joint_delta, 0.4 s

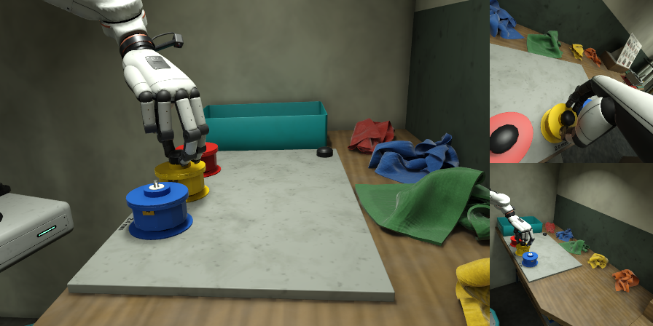R joints -38 -7 122 -59 65 67, 491 194 901, -1 -1 -100, 90 -43 0, 50, tips 22 31 176, 34 102 178, 9 102 178, -14 57 94, -30 55 85. Torso joints 355. Base. Camera 898 -397 1095, -40 87 -30, 92 40 -5

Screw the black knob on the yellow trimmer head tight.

R583428568695260189500t500500500i500500500m500500500r500500500l500500500 B500500500
